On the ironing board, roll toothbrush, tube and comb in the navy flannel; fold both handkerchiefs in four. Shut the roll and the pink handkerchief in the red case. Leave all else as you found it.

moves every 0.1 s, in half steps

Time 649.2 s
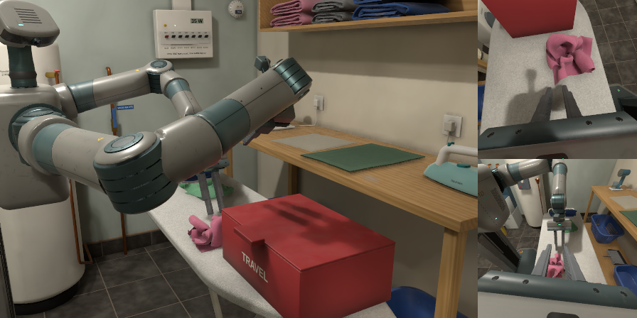C515 R496558501464557574593514534030e457547400 L481620537521588458411500455026e429528635

L501512494500502500497
L502514489500502500497
L505514485
L506512482
R496498501 L507510480
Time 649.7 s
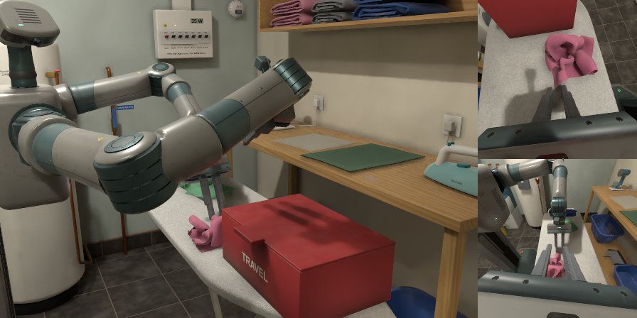C515 R496558501464557574593514534030e457547400 L482623535520588458410499456023e431531633

L506506480
L506502480
L505500485
L503498489
hold
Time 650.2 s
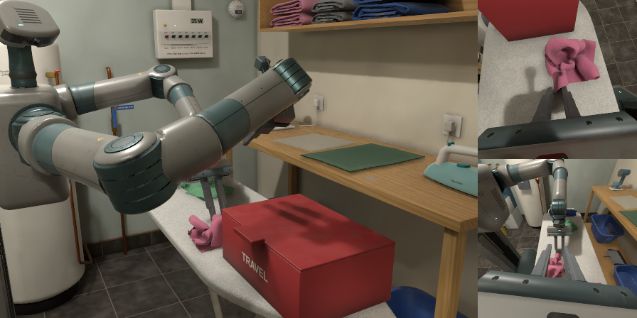C515 R496559501464557574593514534030e457547400 L484624531520588458410499456023e432532630

hold
hold
L498498500500500498477
hold
hold
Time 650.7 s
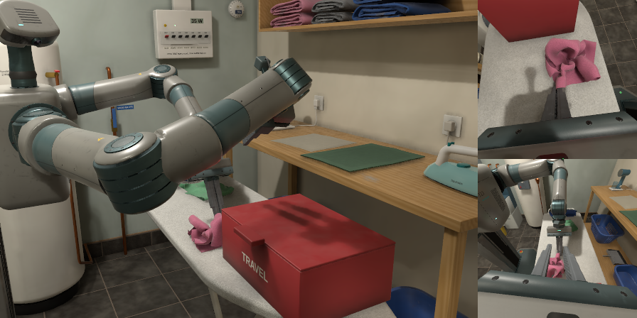C515 R496559501464557574593514534030e457547400 L484624531521588457410500456002e432532629

L496498501
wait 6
L498492500
L496486501
L497474503502500500500
L495466505502500501500
